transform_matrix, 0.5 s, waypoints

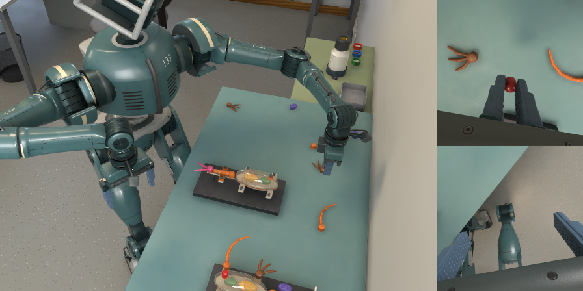R 329 -202 168, -1 -1 -100, 0 -100 1, 110. L 549 337 89, 1 0 -100, 65 -76 1, 15. Base. Camera 1000 -435 1014, -56 44 -71, 61 79 1
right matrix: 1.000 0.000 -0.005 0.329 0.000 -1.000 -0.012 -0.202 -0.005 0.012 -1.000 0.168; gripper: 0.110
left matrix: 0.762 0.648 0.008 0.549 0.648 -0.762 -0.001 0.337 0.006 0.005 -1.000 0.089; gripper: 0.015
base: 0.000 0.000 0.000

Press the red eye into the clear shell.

right matrix: 1.000 0.000 -0.004 0.329 0.000 -1.000 -0.012 -0.202 -0.004 0.012 -1.000 0.168
left matrix: 0.794 0.608 -0.006 0.496 0.608 -0.794 -0.006 0.221 -0.008 0.001 -1.000 0.138; gripper: 0.007
